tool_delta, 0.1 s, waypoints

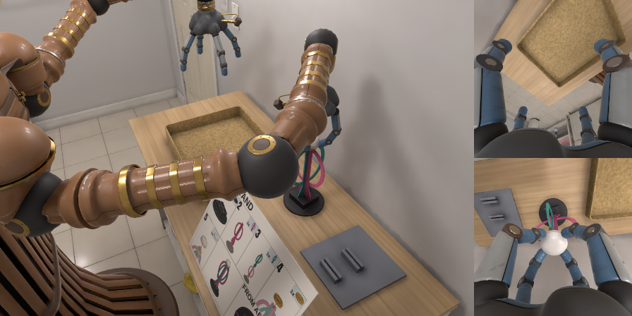R 191 613 822, 0 100 0, 44 0 90, 50, tips 0 -33 178, 35 0 178, 0 37 178, -34 1 178. L -117 520 1207, 0 100 0, 46 0 -89, 195, tips 0 110 179, 110 0 179, 0 -110 179, -110 0 179. Base. Camera 1672, -3 63 77, 100 4 0

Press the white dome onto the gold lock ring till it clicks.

R500500500500500499486t500501500i498500499m500498499r502500499 L501500500500500500500 B501500500
